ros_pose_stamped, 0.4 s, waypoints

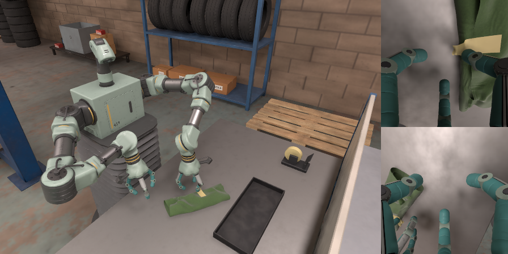R 381 -151 67, 27 0 -96, -85 46 -24, 70, tips 0 -43 147, 38 22 147, -37 21 147. L 503 18 34, 9 1 -100, 98 -15 9, 56, tips 0 36 147, 32 -18 147, -31 -18 146. Base. Camera 990 -604 854, -52 66 -54, 79 61 -1
right_pose: {position: {x: 0.3813, y: -0.1510, z: 0.0674}, orientation: {x: -0.513, y: 0.847, z: -0.069, w: 0.119}}
right_gripper: {position: 0.0700}
right_thumb: {thumb_x: 0.0000, thumb_y: -0.0428, thumb_z: 0.1466}
right_index: {index_x: 0.0376, index_y: 0.0216, index_z: 0.1469}
right_middle: {middle_x: -0.0372, middle_y: 0.0215, middle_z: 0.1468}
left_pose: {position: {x: 0.5030, y: 0.0180, z: 0.0341}, orientation: {x: 0.758, y: 0.650, z: 0.038, w: 0.027}}
left_gripper: {position: 0.0563}
left_thumb: {thumb_x: 0.0000, thumb_y: 0.0361, thumb_z: 0.1465}
left_index: {index_x: 0.0315, index_y: -0.0180, index_z: 0.1465}
left_middle: {middle_x: -0.0312, middle_y: -0.0181, middle_z: 0.1464}
base: {forward: 0.0000, left: 0.0000, turn_left: 0.000}

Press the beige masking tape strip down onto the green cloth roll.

right_pose: {position: {x: 0.3811, y: -0.1515, z: 0.0675}, orientation: {x: -0.513, y: 0.847, z: -0.069, w: 0.119}}
right_gripper: {position: 0.0701}
right_index: {index_x: 0.0377, index_y: 0.0215, index_z: 0.1468}
right_middle: {middle_x: -0.0373, middle_y: 0.0215, middle_z: 0.1468}
left_pose: {position: {x: 0.5161, y: 0.0091, z: 0.0491}, orientation: {x: 0.816, y: 0.571, z: 0.051, w: 0.072}}
left_gripper: {position: 0.0345}
left_thumb: {thumb_x: 0.0000, thumb_y: 0.0263, thumb_z: 0.1455}
left_index: {index_x: 0.0220, index_y: -0.0130, index_z: 0.1454}
left_middle: {middle_x: -0.0227, middle_y: -0.0131, middle_z: 0.1458}
base: {forward: 0.0002, left: -0.0002, turn_left: 0.001}
